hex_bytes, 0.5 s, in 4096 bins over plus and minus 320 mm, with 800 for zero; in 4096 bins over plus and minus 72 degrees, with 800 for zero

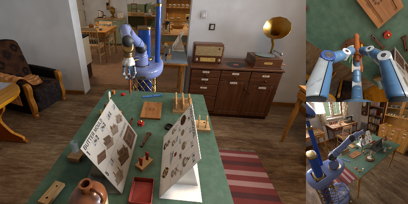R -160 517 1270, 1 100 0, 17 0 -99, 10, tips 0 -13 146, 11 7 146, -12 6 146. Base. Camera 801, 1 49 87, 100 -1 0

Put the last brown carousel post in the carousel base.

800800800800800800FFF80080080080080080080580380685E59C80B
